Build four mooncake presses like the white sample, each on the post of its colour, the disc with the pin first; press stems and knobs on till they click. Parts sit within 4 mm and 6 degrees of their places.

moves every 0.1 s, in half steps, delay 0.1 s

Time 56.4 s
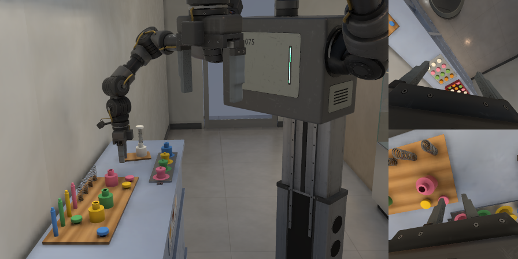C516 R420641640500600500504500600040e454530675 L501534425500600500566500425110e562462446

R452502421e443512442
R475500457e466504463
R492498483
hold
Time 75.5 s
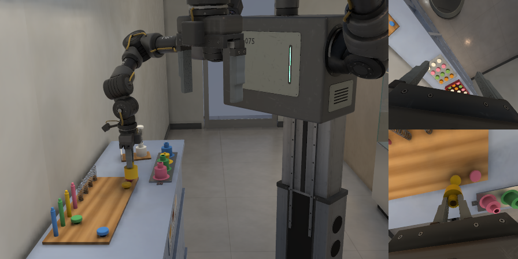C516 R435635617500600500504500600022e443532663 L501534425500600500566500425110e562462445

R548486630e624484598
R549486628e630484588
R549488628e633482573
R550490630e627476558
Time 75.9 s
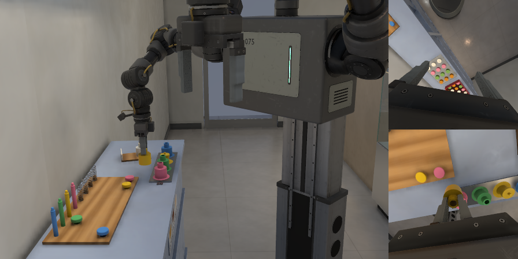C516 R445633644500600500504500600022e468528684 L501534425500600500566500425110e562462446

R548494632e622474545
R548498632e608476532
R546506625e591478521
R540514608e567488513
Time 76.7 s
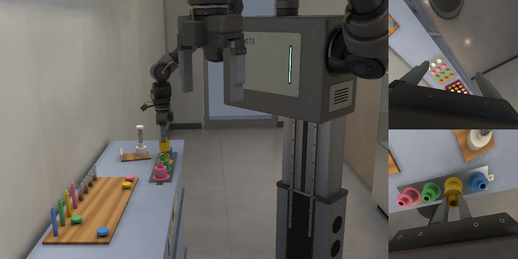C516 R460635686500600500504500600022e503522696 L501534425500600500566500425110e562462446

hold
hold
R500510500
R500522500
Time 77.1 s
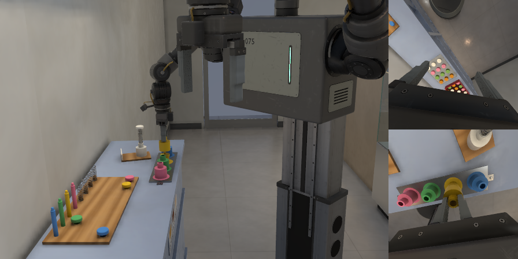C516 R460635685500600500504500600022e503522696 L501534425500600500566500425110e562462446

R498532499
R500536498
R500542500
R500544500
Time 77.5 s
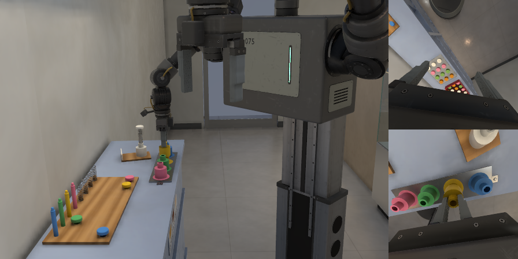C516 R460642685500600500504500600022e500526696 L501534425500600500566500425110e562462446

R500536500e498532499
R500524500e502522500
R502512500e500506500
hold
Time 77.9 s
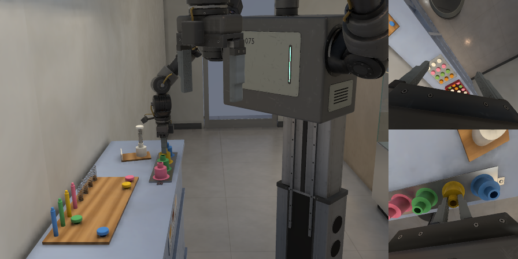C516 R460649685500600500504500600022e499532695 L501534425500600500566500425110e562462445

hold
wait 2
R500500500500500500518
hold
hold
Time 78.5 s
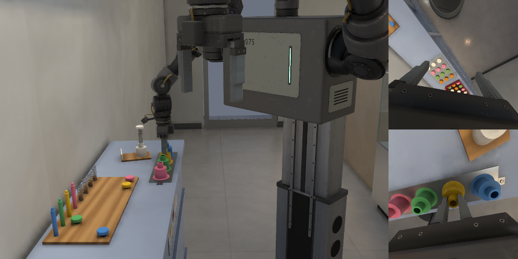C516 R460649685500600500504500600022e498532695 L501534425500600500566500425110e562462446

hold
hold
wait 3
R500474500
R496450493500498500490
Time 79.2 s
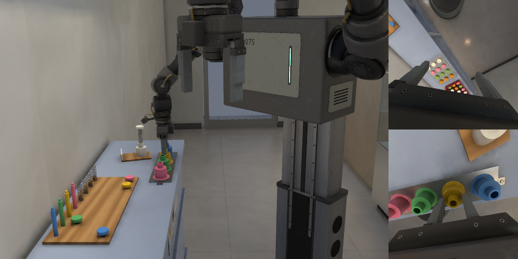C516 R460649685500600500504500600040e498532695 L501534425500600500566500425110e562462446

R477448456500488500500
R457460414500476500500e453488491
R440478385500468500500e422506484
R431488377500466500500e400514470
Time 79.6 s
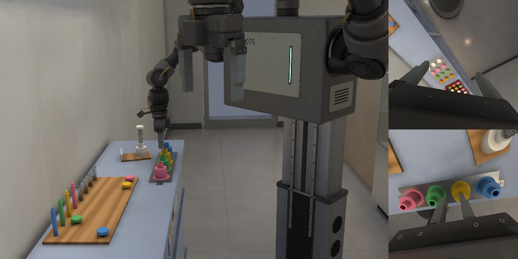C516 R456640677500600500496500600030e495526695 L501534425500600500566500425110e562462446

R430494373500466500500e385514460
R432492372500466500500e381514448
R437492375500466500500e382514438
R435492374500466500500e381512426
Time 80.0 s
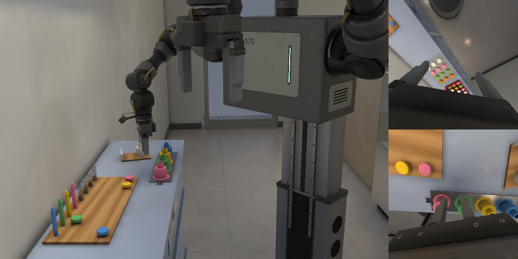C516 R442638651500600500471500596030e473529687 L501534425500600500566500425110e562462446

R435492374500466500500e385510416
R432492372500466500500
R435492374500466500500
R435492376500466500500
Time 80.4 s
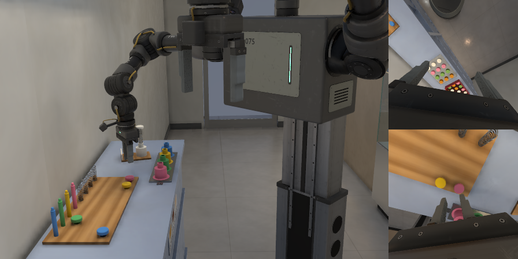C516 R428636624500600500449500586030e449531670 L501534425500600500566500425110e562462446

R435492376500466500500e417498386
R435492374500466500500e426494378
R433490374498466500500
R432492372498464500500
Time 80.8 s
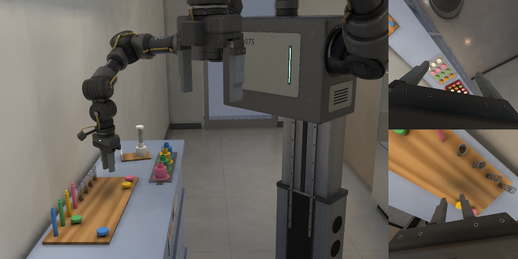C516 R414635599500600500429500571030e431531646 L501534425500600500566500425110e562462446

R433494374500464500500
R433496374500466502500
R435498376500466502500
R438498377500466502500e489502359
